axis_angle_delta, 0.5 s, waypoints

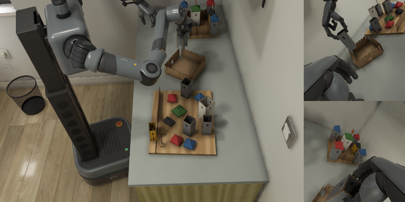R 627 14 233, -2 2 -100, 80 60 0, 38, tips 17 19 124, 26 74 124, 6 74 124, -14 43 56. L 488 231 192, 1 0 -100, -67 74 0, 45, tips 17 -16 123, 26 -78 124, 6 -78 124, -15 -78 121. Base. Camera 155 -1202 1232, 13 63 -77, 95 -29 -8

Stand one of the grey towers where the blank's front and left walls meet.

right position: 1.1 6.8 -4.0; rotation: 0.43 -0.56 0.70 0.7; gripper: 2.3; thumb: 0.1 1.3 -0.2; index: -0.1 -0.6 -0.1; middle: 0.0 -0.5 -0.1; ring: 0.0 0.0 0.0
left position: 0.0 0.0 0.0; gripper: 4.6; thumb: 0.0 0.0 0.0; index: 0.0 0.0 0.0; middle: 0.0 0.0 0.0; ring: 0.0 -0.1 0.0
base: 0.0 0.0 0.0
